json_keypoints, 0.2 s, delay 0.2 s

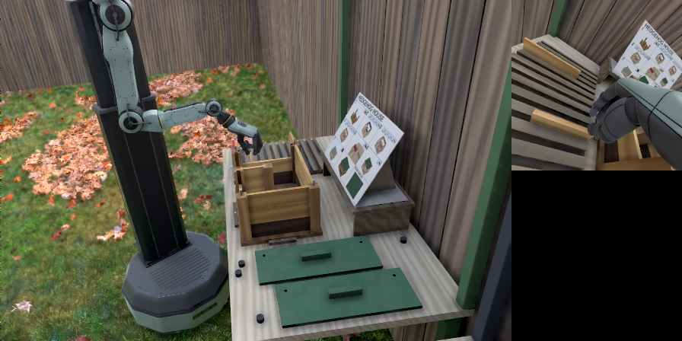R 285 380 114, 5 4 -100, 67 74 6, 14, tips 19 39 149, 30 73 150, 9 73 150, -13 49 79. Base. Camera 1602 -486 897, -72 48 -49, 60 80 -9
{"arm": {"points": [279.4, 375.0, 234.2, 273.6, 367.6, 113.3, 296.5, 392.6, 115.5], "thumb": [19.3, 39.4, 148.7], "index": [30.3, 72.6, 150.4], "middle": [8.7, 72.6, 149.9], "ring": [-13.3, 48.8, 79.3]}, "base": [0.0, 0.0, 0.000]}

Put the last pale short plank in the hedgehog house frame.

{"arm": {"points": [248.2, 392.2, 182.1, 243.2, 385.0, 61.2, 260.9, 413.9, 63.6], "thumb": [19.5, 39.5, 148.7], "index": [30.3, 72.5, 150.4], "middle": [8.7, 72.1, 149.8], "ring": [-13.4, 49.2, 78.7]}}
